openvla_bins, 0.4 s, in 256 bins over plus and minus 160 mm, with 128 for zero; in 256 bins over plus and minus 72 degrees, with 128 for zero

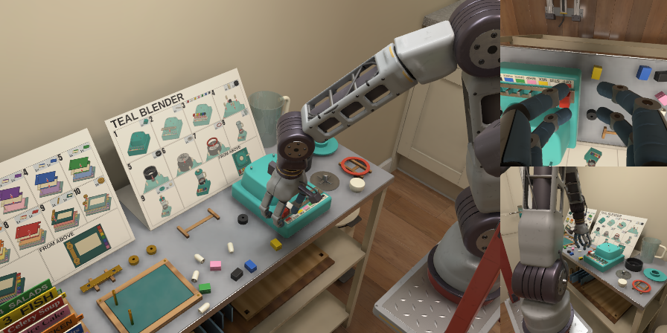R 76 108 1161, -6 67 74, -67 52 -53, 34, tips 18 -25 147, 18 25 147, -18 24 146, -18 -24 146. Base. Camera 924, 2 -77 -63

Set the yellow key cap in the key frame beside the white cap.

118 145 125 122 75 85 69 128 128 128 128 128 128 128 128 128 128 128 128 128 128 128
